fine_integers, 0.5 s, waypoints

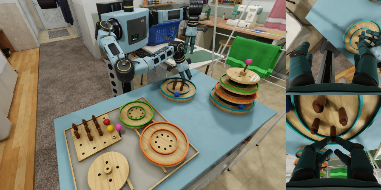R 495 -3 89, 31 27 -91, -66 75 0, 6, tips 18 -11 131, 19 11 131, -19 10 131, -19 -9 131. L 424 137 224, 0 0 -100, 41 -91 0, 112, tips 19 66 131, 19 -66 131, -19 -66 131, -19 66 131. Base. Camera 728 -740 555, -48 61 -63, 80 60 -3
49549,-268,8916,-9601,25637,2041,570,1839,-1098,13063,1857,1092,13091,-1857,962,13052,-1857,-943,13051,42448,13706,22376,-30722,-6537,-14,11170,1860,6610,13104,1857,-6610,13103,-1857,-6610,13103,-1857,6614,13101,0,0,0

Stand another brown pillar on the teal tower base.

49826,-178,7231,-9593,25657,2045,0,1823,-595,12941,1857,166,12755,-1857,400,12817,-1857,-380,12817,42513,13699,22341,-30711,-6534,-4,11170,1860,6611,13104,1857,-6610,13103,-1857,-6610,13103,-1857,6615,13101,-1,1,0
